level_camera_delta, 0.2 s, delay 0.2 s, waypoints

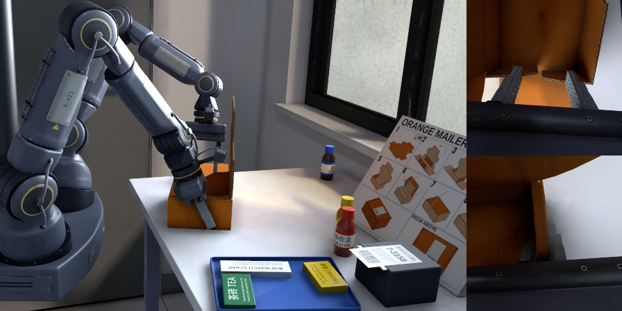R -28 508 1186, 42 91 1, 1 0 -100, 9. L -61 444 1406, -3 96 -26, -100 -3 -1, 60. Base. Camera 1328, 1 28 96, 100 -5 0

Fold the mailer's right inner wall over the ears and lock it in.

R504500498500500494499 L497510499500501500501 B500500500
